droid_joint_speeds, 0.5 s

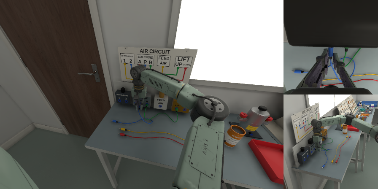R joints 10 102 -84 88 101 -97 61, 680 319 68, 1 0 -100, 32 -95 0, 12. Torso joints 568. Base. Camera 233 44 517, 72 41 -55, 50 -87 0

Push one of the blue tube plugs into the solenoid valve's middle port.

[-0.04, -0.01, -0.01, -0.10, -0.02, -0.01, -0.07, 1.00, 0.000, 0.000, 0.000, 0.000]
